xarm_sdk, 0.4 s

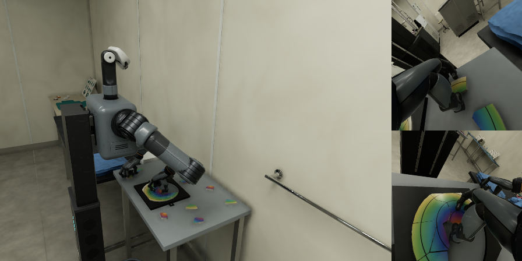R 277 -11 17, 0 0 -100, -68 73 0, 21, tips 16 20 108, 26 70 109, 6 44 64, -14 43 57. L 188 241 6, 0 -1 -100, 98 18 0, 20, tips 17 -21 108, 26 -70 109, 6 -44 74, -13 -40 66. Base. Camera -241 -1179 854, 51 79 -34, 85 -53 4
right.set_servo_cartesian([277.2, -11.2, 16.8, -180.0, -0.1, -137.2])
right.set_gripper_position(182)
right.move_thumb(16.0, 20.0, 108.5)
right.move_index(26.0, 69.7, 109.4)
right.move_middle(5.6, 44.3, 63.8)
right.move_ring(-13.5, 42.6, 57.2)
left.set_servo_cartesian([187.5, 240.9, 5.6, -179.8, 0.4, 100.2])
left.set_gripper_position(176)
left.move_thumb(17.2, -20.6, 107.6)
left.move_index(26.1, -70.2, 108.7)
left.move_middle(5.6, -43.8, 73.6)
left.move_ring(-13.1, -40.3, 65.6)
base.move(0.0, 0.0, 0.0)

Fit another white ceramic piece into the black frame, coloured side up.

right.set_servo_cartesian([293.5, -16.7, 34.5, -179.9, 0.0, -142.0])
right.set_gripper_position(209)
right.move_thumb(17.1, 18.5, 107.5)
right.move_index(26.3, 73.5, 109.4)
right.move_middle(5.6, 44.0, 73.7)
right.move_ring(-13.4, 40.6, 65.2)
left.set_servo_cartesian([187.6, 240.9, 5.3, -179.8, 0.4, 100.2])
left.set_gripper_position(42)
left.move_thumb(17.7, -25.1, 106.4)
left.move_index(26.1, -64.7, 107.3)
left.move_middle(5.6, -43.8, 70.7)
left.move_ring(-13.1, -40.3, 63.6)
